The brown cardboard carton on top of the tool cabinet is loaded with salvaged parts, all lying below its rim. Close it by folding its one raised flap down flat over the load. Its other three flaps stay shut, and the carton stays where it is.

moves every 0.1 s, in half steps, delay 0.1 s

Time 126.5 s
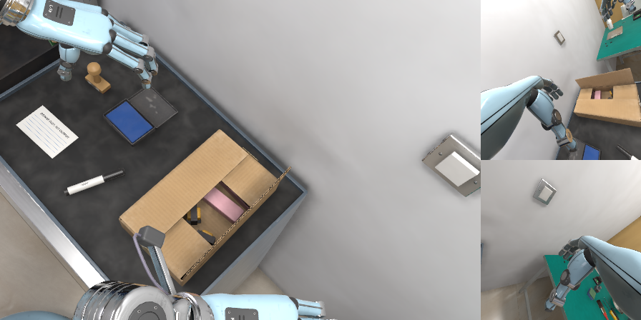C564 R526653266500600500600500500108t516523626i525655627m507655627r489656622l472656603e468618192 L462657363500600500400500500108t516477626i525345627m507345627r489344622l472344603e380669363

hold
L516508485501504503500
L543522465502510505500
R501500498 L564534449501516507500
L575540441503518508500
L579540438503520508500
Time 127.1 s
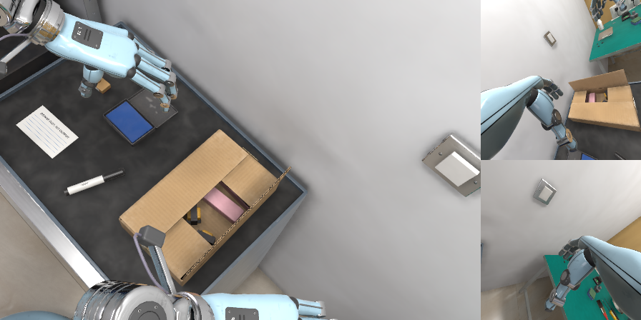C564 R526653265500600500600500500108t516523626i525655627m507655627r489656622l472656603e468618192 L475664353494600502401494510108t516477626i525345627m507345627r489344622l472344603e385665365

L579540436501520507500
L580542434501520507500
L580542434501520507500
L577540437502518505500
Re500500500 L571538443500516504500e569472491
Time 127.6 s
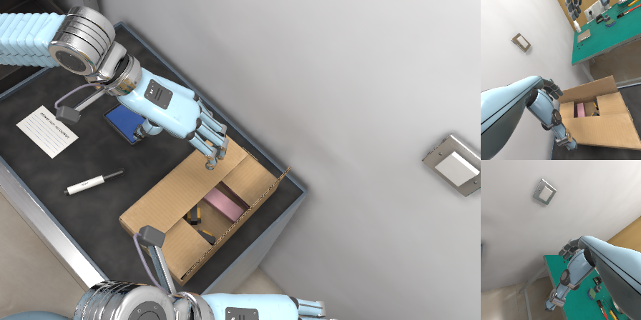C564 R526653266500600500600500500108t516523626i525655627m507655627r489656622l472656603e468618192 L496675336484599506406483528108t516477626i525345627m507345627r489344622l472344603e401649365

L571536445500516504500e583516484
L577540441500518504500
L577540437502520505500
L568536442502518505500
L550524455501512503500
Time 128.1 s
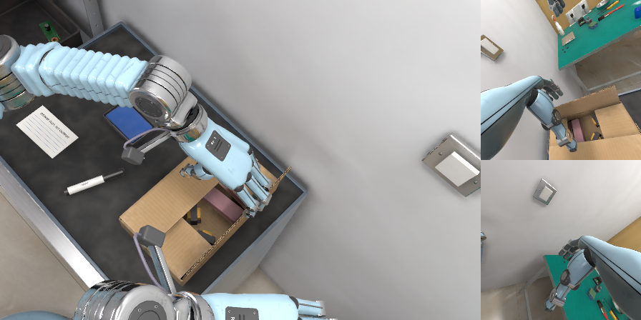C564 R526653265500600500600500500108t516523626i525655627m507655627r489656622l472656603e468618192 L515686321478597510413476543108t516477626i525345627m507345627r489344622l472344603e427657357

L524512478
L505502494501502498500
hold
R498500499
R499500497 L500512500
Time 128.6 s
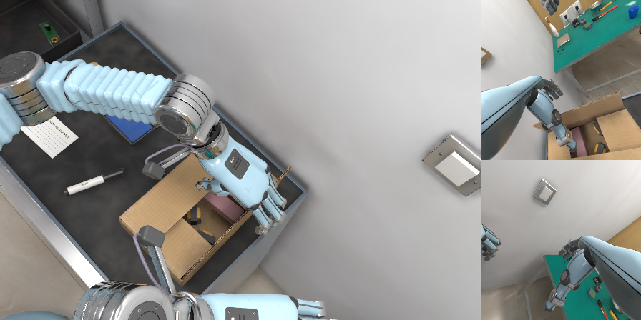C564 R526653266500600500600500501108t516523626i525655627m507655627r489656622l472656603e468618192 L518688319478597511414475545108t516477626i525345627m507345627r489344622l472344603e431658355

L496542503
L490566506
L482568514
L474550523
L464522534
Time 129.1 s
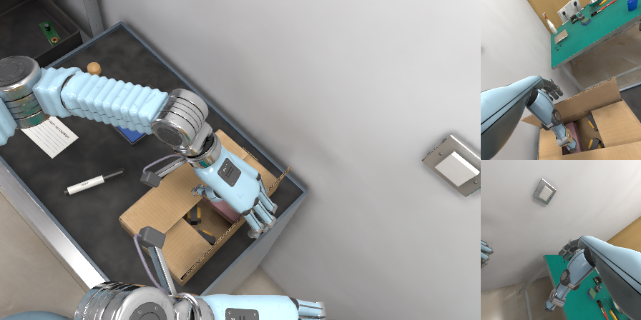C564 R526653265500600500600500500108t516523626i525655627m507655627r489656622l472656603e468618192 L515702322478597511414475545108t516477626i525345627m507345627r489344622l472344603e424664357

L458502537
L456500541
L457508539500500500500
L458520537
L462530533
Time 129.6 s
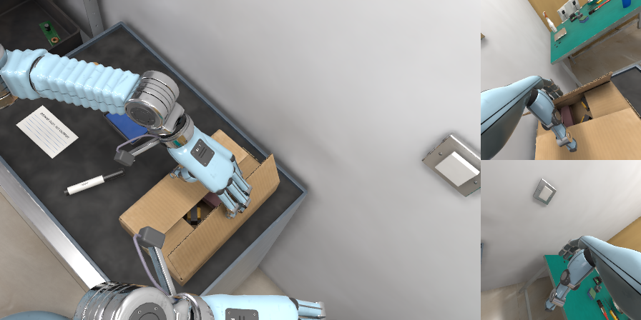C564 R526653265500600500600500500108t516523626i525655627m507655627r489656622l472656603e468618192 L503705333479597511414476545108t516477626i525345627m507345627r489344622l472344603e410660363

L468540529
L474544523
L481540516
L490532506
L496524503
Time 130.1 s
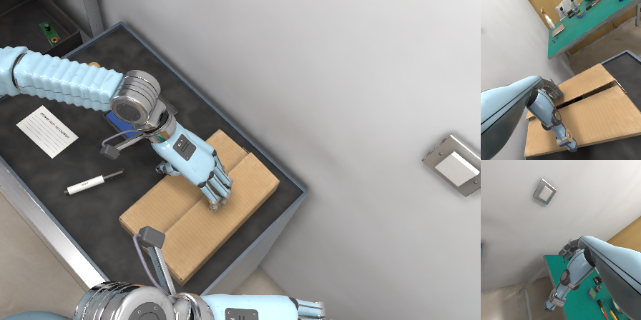C564 R526653265500600500600500500108t516523626i525655627m507655627r489656622l472656603e468618192 L497715338479597511414476545108t516477626i525345627m507345627r489344622l472344603e402662364

L499516502
hold
hold
L498504499
hold
L497488501
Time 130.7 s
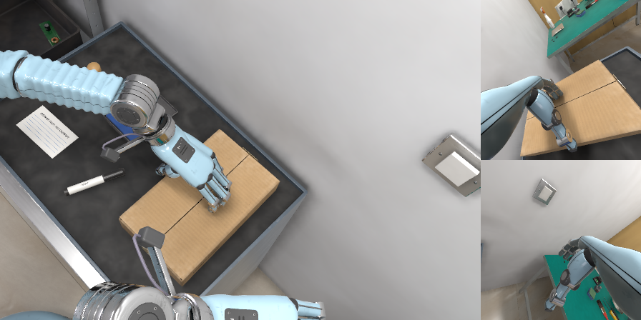C564 R526653265500600500600500500108t516523626i525655627m507655627r489656622l472656603e468618192 L497717338480597511414477545108t516477626i525345627m507345627r489344622l472344603e402663364

L493446505
L487410509e491438509
L476398513e480430508
L465402521e471440506
Re499496502 L458408528e463456502
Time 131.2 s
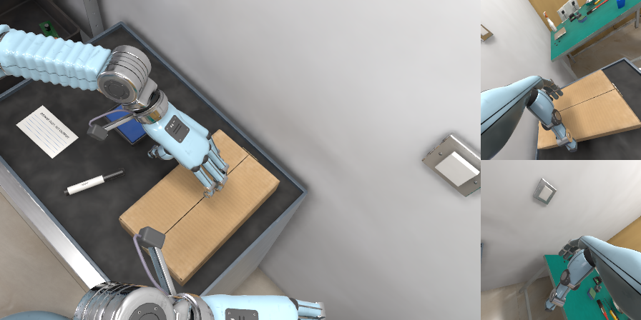C564 R526653265500600500600500500108t516523626i525655627m507655627r489656622l472656603e468618192 L492696342479597511414476545108t516477626i525345627m507345627r489344622l472344603e398650366

L458428528
L475462515
hold
hold
L498500499
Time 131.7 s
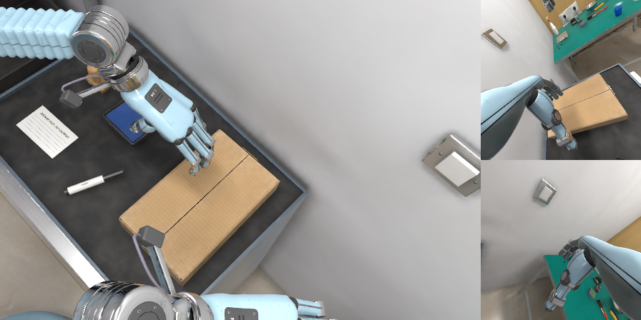C564 R526653265500600500600500500108t516523626i525655627m507655627r489656622l472656603e468618192 L487686346479597511414476545108t516477626i525345627m507345627r489344622l472344603e393647366

hold
hold
hold
hold
L500498500
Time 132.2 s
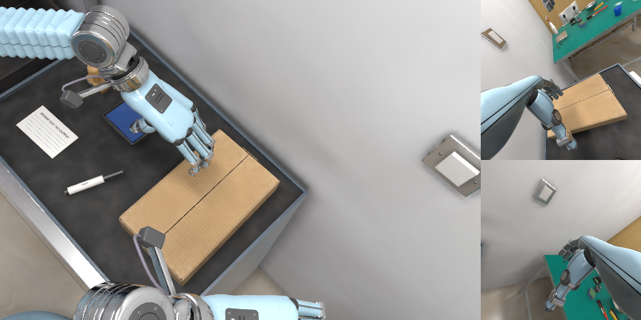C564 R526653265500600500600500500108t516523626i525655627m507655627r489656622l472656603e468618192 L487686346479597511414476545108t516477626i525345627m507345627r489344622l472344603e393647366

hold
hold
hold
hold
hold
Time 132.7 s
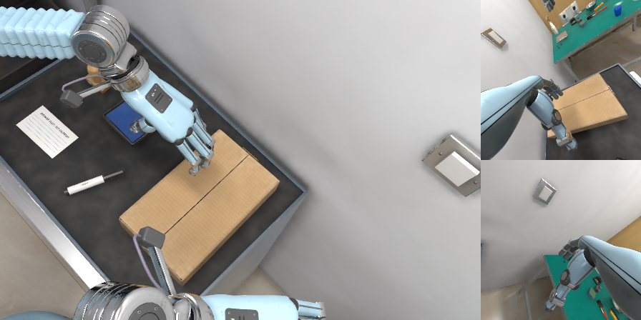C564 R526653265500600500600500500108t516523626i525655627m507655627r489656622l472656603e468618192 L487686346479597511414476545108t516477626i525345627m507345627r489344622l472344603e393647366

done
